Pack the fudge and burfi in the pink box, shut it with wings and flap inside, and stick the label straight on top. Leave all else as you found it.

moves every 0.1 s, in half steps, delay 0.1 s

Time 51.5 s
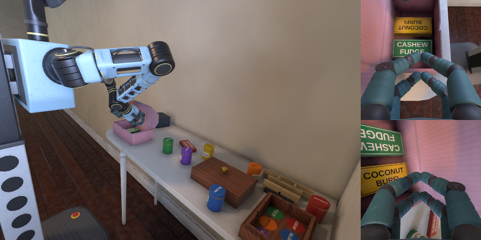C519 R457584483529566569558431542000t519493631i519506631m481505631r481492631e486499415 L421584508544578456429501430000t519506630i519493631m481494631r481507630e328509534

R580494427488476559500t500502498r500504498e492552257 L477478568496500492500
R575490436492480554500e473552310 L478480566
R574486445496482549500e465548359 L479482564498500493500
R573482452496484545500e469544402 L482482561498500493500
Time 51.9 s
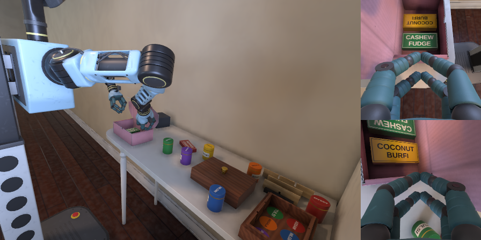C519 R471585469495577563571458557000t519493630i519506631m481505631r481492631e488506369 L418580519547575454429502430000t519506630i519493631m481494631r481507630e321511533

R576478459494484545500e480536440 L479482564496500492500
R578470469491482548500e495522484 L478478576496500489500
R575462486492480551500m500496498e510506520 L483478580496500489500
R562456507495482546500i500497498e521500548 L497480570
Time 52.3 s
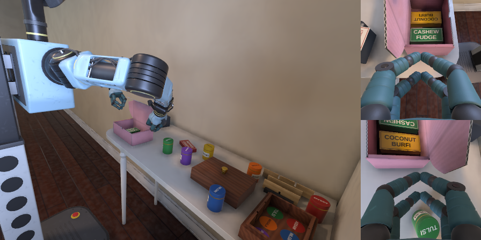C519 R481583464475577558573476563000t519493630i519506631m481505631r481492631e485511361 L415578528550572453429504430000t519506630i519493631m481494631r481507630e318512533

R546458525497484538500e524498561 L516486552
R532464531497488528500e521498558 L536490532
R520474527498492519500 L538494516
Rr500503498 L528496506
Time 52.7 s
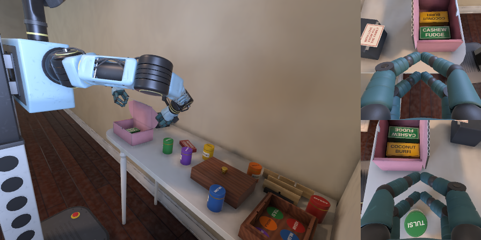C519 R489577467456572553571492570000t519493630i519506630m481505631r481492631e488510368 L418575537552571452429504430000t519506630i519493631m481494631r481507630e321513533

R502490507m500497498
hold
hold
hold
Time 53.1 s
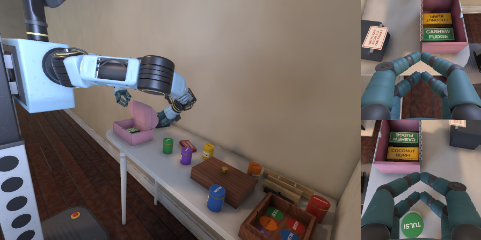C519 R489575468453571553571494571000t519493630i519506630m481505630r481492630e489510372 L421575537552571452429505430000t519506630i519493631m481494631r481507630e325514534

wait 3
R496500499
Ri500497499 L497500500i500503498
hold
hold
R498498499
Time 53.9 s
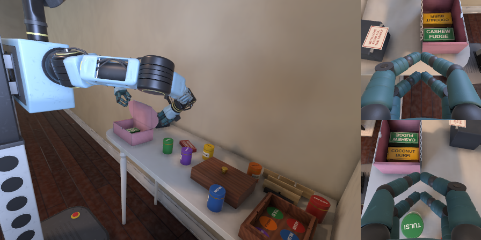C519 R489575468453571553571494571000t519493630i519506630m481505630r481492630e489511372 L421575537552571452429505430000t519506630i519493630m481494631r481507630e325514534

hold
Lm500503498
hold
R494498501499500502500 L501498496
R491498506498502503500 L504500491
R486498512 L509500484
R482498514e505508514 L512500481
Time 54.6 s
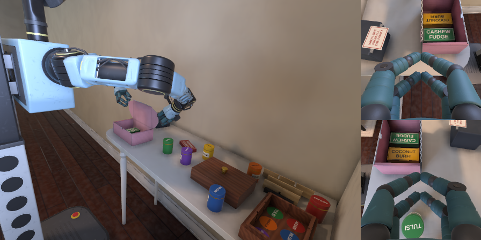C519 R488575469452570552571496570000t519493630i519506630m481505630r481492630e489510373 L421575536552571452429505430000t519506630i519493630m481494630r481507630e325514534

R480500510e502508507 L510498480i500504499
R479500502e500508497 L503498480
R476500492500500500500 L494498478
R471500488 L488500473
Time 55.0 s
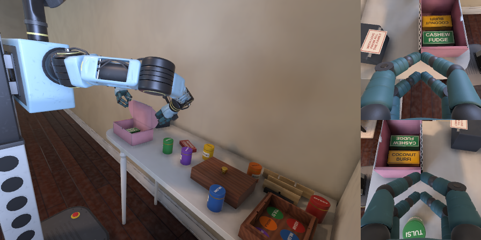C519 R486575470452570552571496570000t519493630i519506630m481505630r481492630e489511373 L423575534552571452429505430000t519506630i519493630m481494630r481507630e325514534

R464500485m500496499 L485500466
R460498487t500504499i500494498m500492497r500507497 L484500461t500496498i500506497m500507497r500493497
R456498489t500505499i500494498r500508497 L488500456499502502500t500495498i500506498r500492497
R452500494i500494498m500492497 L492500454m500508497
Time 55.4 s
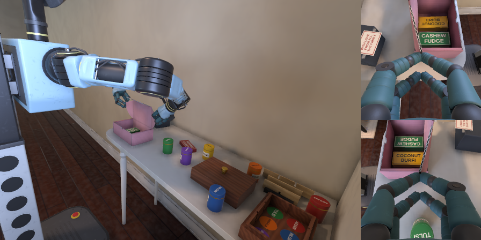C519 R481575468452571552571496570000t518494630i519504629m481504630r481492630e488512369 L420576529552571452429505429000t518505630i519495629m481494630r481506630e321513533

R454500498t500505498i500494498m500492497e497502498 L496502455i500506498e497490500
R454500501i500494498r500508497e499500502 L501502456r500492497
R458500506i500494498r500509497 L506502459t500496499i500505498
R461500508t500505499 L509502462m500508497
